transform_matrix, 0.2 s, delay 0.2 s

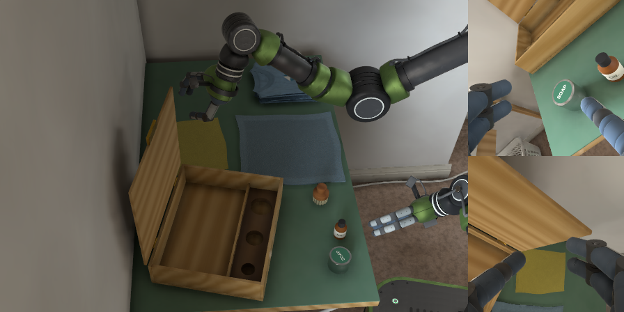R 785 -77 361, 67 -14 -73, 43 -73 53, 41, tips 0 -30 146, 12 29 147, -12 29 147. L 307 39 139, 86 29 -41, -15 -63 -76, 70, tips 0 45 146, 12 -43 147, -12 -43 147. Base. Camera 469 928 1349, 14 -65 -75, -98 -19 -1
right matrix: 0.610 0.429 0.666 0.785 0.666 -0.733 -0.137 -0.077 0.429 0.528 -0.733 0.361; gripper: 0.041; thumb: 0.000 -0.030 0.146; index: 0.012 0.029 0.147; middle: -0.012 0.029 0.147
left matrix: 0.482 -0.148 0.864 0.307 -0.718 -0.632 0.292 0.039 0.502 -0.761 -0.411 0.139; gripper: 0.070; thumb: 0.000 0.045 0.146; index: 0.012 -0.043 0.147; middle: -0.012 -0.043 0.147
base: 0.000 0.000 0.000

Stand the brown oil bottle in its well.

right matrix: 0.881 0.035 0.471 0.734 0.185 -0.943 -0.277 -0.170 0.435 0.331 -0.837 0.311
left matrix: 0.686 -0.293 0.665 0.331 -0.593 -0.755 0.279 0.021 0.420 -0.587 -0.692 0.127; gripper: 0.044; thumb: 0.000 0.025 0.144; index: 0.012 -0.027 0.146; middle: -0.012 -0.027 0.146
